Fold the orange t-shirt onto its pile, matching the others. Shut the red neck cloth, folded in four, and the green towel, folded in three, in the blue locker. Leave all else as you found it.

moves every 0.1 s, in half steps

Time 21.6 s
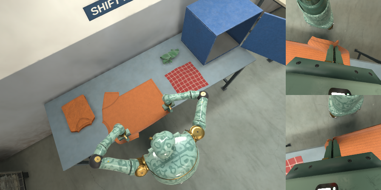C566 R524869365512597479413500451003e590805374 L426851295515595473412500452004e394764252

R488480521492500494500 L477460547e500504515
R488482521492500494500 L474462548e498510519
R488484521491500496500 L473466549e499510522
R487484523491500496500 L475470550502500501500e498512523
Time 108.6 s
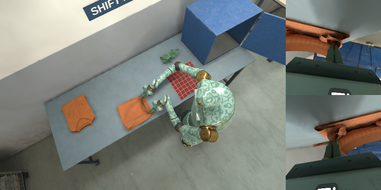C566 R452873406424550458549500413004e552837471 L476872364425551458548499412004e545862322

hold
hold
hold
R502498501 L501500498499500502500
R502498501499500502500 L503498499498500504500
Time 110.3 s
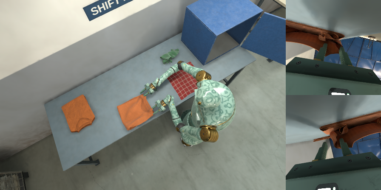C566 R455871411419538455548500412041e560841474 L482871364419538455548500412040e548865321

R500498504501500498500 L503498499
L503498499
hold
hold
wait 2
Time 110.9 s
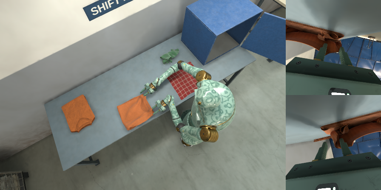C566 R455871411419539455548500412041e560840475 L482871364419538455548500413040e548865321

R503498499 B497498500
B488493500
B478486500
B472482500
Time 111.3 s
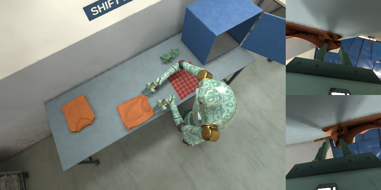C566 R460871414420539455548500412041e565840477 L487872367419538455548500413040e554865324

B472483500
B479487500
B489493501
hold
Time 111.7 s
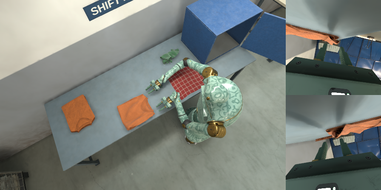C566 R470871419419539455548500412041e574840482 L497871372419538455549500413040e563865329

hold
hold
hold
R500490496502500496500 L496490498502500495503
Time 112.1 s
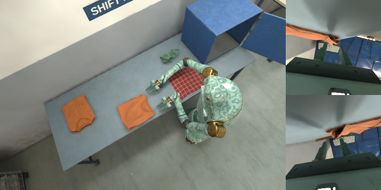C566 R469871419419539455548499412041e574840482 L496871372419538455549500413040e563865329

R496482489507500490507 L490480498507500490508
R490468482510500483500 L481468498510500483500
R487462476513500477507 L476462496513500477506
R479464473515500472500 L469464490515500472500
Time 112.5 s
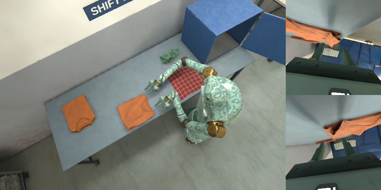C566 R467866416424550458548500412055e567833481 L493865371425550458549500413054e561862331

R475474473518500469500 L464472488518500469500
R470488475518500469500 L462486483518500469500
R464500477518500469500 L461500480518502469500
R458508477517500468500 L460508477518502471500e467472496
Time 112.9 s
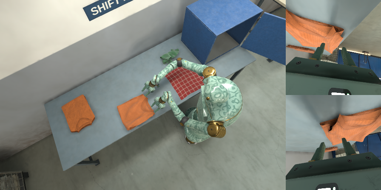C566 R461863410438571466548500412055e553825472 L484863368439572466548500412054e556857334

R454510475517500468500 L458510477518500471503e463468494
R454516475518500471500 L457514474518500471500
R456520476517500472500 L458518477516500474500
R465518480512500479500 L467518481511500481500
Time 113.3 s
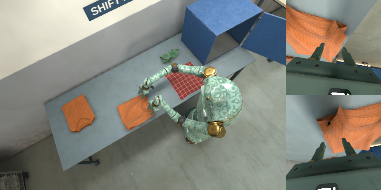C566 R451866405457587475549500413055e540819452 L475866362456587476548500412057e548850333

R476512485508500488500 L478514486508500486500
R489506495504502495500 L490506493
R498500499503502499500
hold
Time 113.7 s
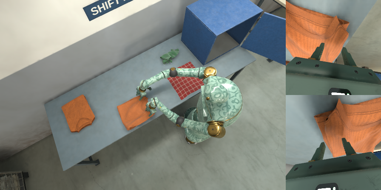C566 R448868403462590479548500412055e536817442 L472868361462590479548500412057e546847332

hold
R500502500
R502508501 L500506500
R504516502 L499516502
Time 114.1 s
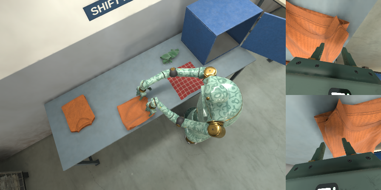C566 R448869403462590479548500412055e536818442 L471869361462590479548500412057e546847331

R504526502 L499526502
R504536500 L497534501
R503546499 L499544502
R501550498 L500550500
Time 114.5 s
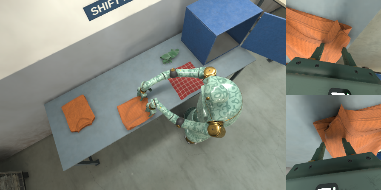C566 R449877403462590479548500412055e537821441 L471876361462590479548500412057e546849330

R500536500 L502536501500500500497
R502518501 L500518500
R501510503
L501506498
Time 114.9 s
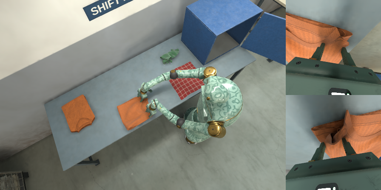C566 R449881403462590479548500412055e537824439 L471880361461590479548501412054e546850329

hold
L501508498
hold
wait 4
R501508503503500499494 L501506498499500497495
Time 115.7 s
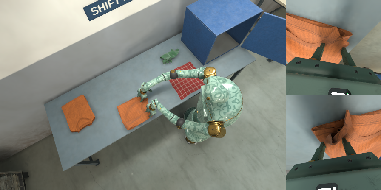C566 R449881403462590478548499412055e537824439 L471880361461590479548501412054e547850328

R502508501
L500508500
hold
R501508503502500501494 L501508498499500497493
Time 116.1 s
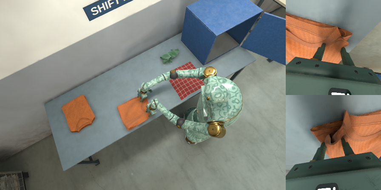C566 R449881403462590478548499412049e537824439 L471880362461590479548501412050e546850329

L500506500
R501510503503500499494 L500508500499500497493
hold
R501508503503500499492 L501506498498500499493
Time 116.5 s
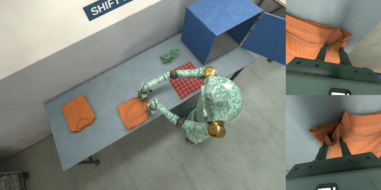C566 R449881402462590478549499413038e538824440 L471880362461590480548501412038e546850329

L498508499
R501510503503500499494 L498508499499500497492
hold
R500508504503502499492 L500508500499500497492
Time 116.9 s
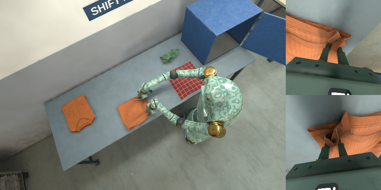C566 R449881402462590478549499413025e538824440 L471880362461590480548501412026e546849329

R501508503
R500510504502500501493 L499508502498500499491
hold
R500510504503500499495 L498508499501500498492
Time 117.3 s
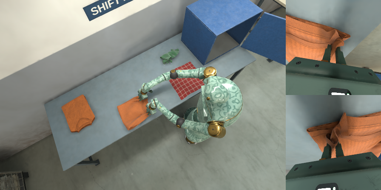C566 R450881401461590478549499413013e538824440 L470880363461590479548500412015e546849329

L498508499
R499510502503500499495 L498508499499498497494
R501510503503500499495 L499508502499498497494
R501510503 L499508502501500498495
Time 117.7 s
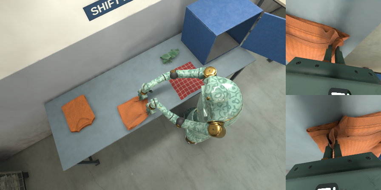C566 R450881401462590478549500413006e538824440 L470880363461590479548500413011e546848330

hold
hold
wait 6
R499502502 L498502499
R499492502 L498494499
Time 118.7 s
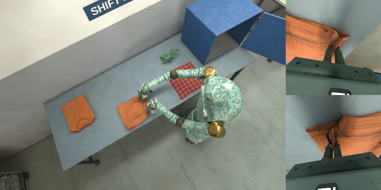C566 R450881401462590479549500413006e538824440 L470880363461590479548501412011e546848330

R497478503 L496480498
R497466503 L497468497
R497458501 L499462497498498499500
R498458499 L497460497
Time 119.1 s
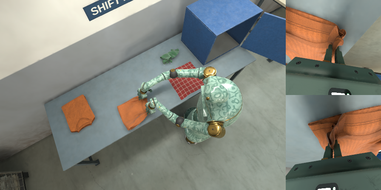C566 R449876401462590479549500413006e537821441 L469875363462590480548501412010e545846331

R497460501 L497462497e488482501
R497460501 L499464497e485482495
R498468499 L499470497
R498476499 L498478499
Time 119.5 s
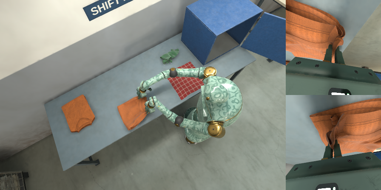C566 R448867401462590479549500413006e536817441 L468867362462590479549500413010e542843332

R500488500 L500488500
hold
hold
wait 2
R502506501500500500500 L503506499
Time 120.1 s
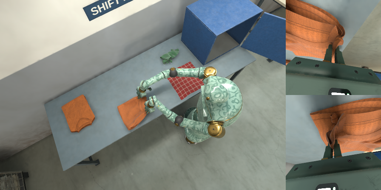C566 R448865401462590479548500413006e536817441 L468865362462590479549500413010e542842332

R504512502498500499500 L504512500
R505522502 L506520501
R505528502498498499500 L508526501
R506532501496498498500 L509530500
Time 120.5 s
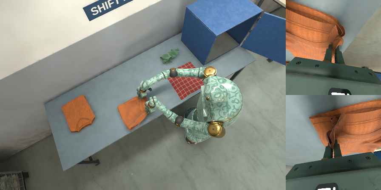C566 R449869401463590478549499413006e537819441 L469869363462590479549500413010e543844331

R506532501496498498508 L507532499
R505530502496498498500 L506532496
R503526503495496498510 L503530497
R500522504493496497506 L503526497
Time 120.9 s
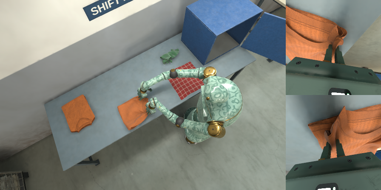C566 R450876401465590474550495414017e537823441 L470875363462590479549500413010e545847330

R499514506493496497514 L503520497
R498508510 L502512496
R496502509498500499533 L501506498
R496500509
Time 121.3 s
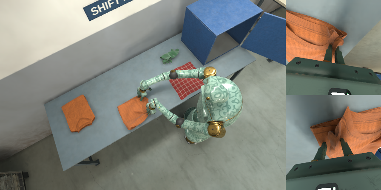C566 R449879403467590470552490415050e537823439 L471879362462590479549500413010e545848329

R495498511500500500516
R494496513
R495496511500500500506
R496496509
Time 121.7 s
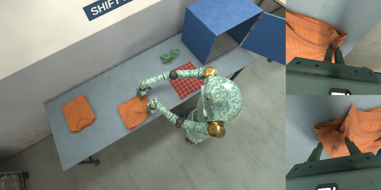C566 R448879405468590470552490415072e537822438 L471879362462590479549500413010e545848329

R497496507
hold
hold
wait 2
R500502500
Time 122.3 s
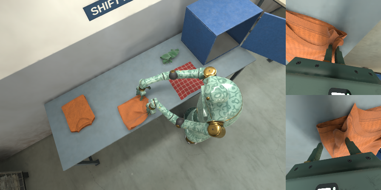C566 R448878407468590470552490415072e537822437 L471879362462590479549500413010e545848329

R497506501
R497512501
R497514501
R499516502
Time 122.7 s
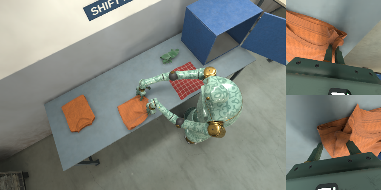C566 R447881407468590469552490415072e536822435 L471879362462590479549500413010e545848329

R499516502
R500516500
R500514500
hold
